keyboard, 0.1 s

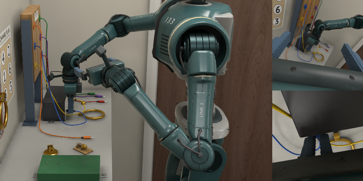R -243 717 1727, -1 100 0, -7 0 100, 11. L -122 434 1419, -47 7 88, 87 -17 47, 110. Base. Camera 763, 1 34 94, 100 -4 0

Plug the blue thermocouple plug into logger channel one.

R> a1 r1 x11
